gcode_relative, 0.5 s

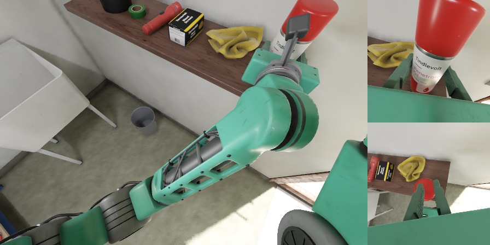R 614 -63 1431, 55 15 -82, 26 -97 0, 22. L 616 -48 1299, 97 -5 -24, -5 -100 0, 65. Base. Camera 254 27 1529, 38 19 -91, 45 -89 0

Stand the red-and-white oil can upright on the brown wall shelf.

T1 G91 G1 X7.2 Y11.0 Z-28.4 A-1.5 B5.0 C1.0 S22.5
T2 G91 G1 X7.6 Y-4.1 Z-16.2 A0.0 B0.0 C0.0 S50.0
